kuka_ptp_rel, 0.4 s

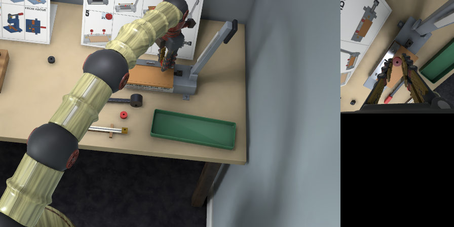R joints 47 61 11 44 1 63 -154, 597 -593 124, 1 0 -100, -95 -30 -1, 23. Torso joints 286. Camera -391 -116 1665, 44 -24 -86, -30 -95 11

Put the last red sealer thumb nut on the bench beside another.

PTP_REL {A1 0.24, A2 -13.35, A3 7.96, A4 15.40, A5 -0.28, A6 -9.86, A7 39.06}
GRIP(14.1)
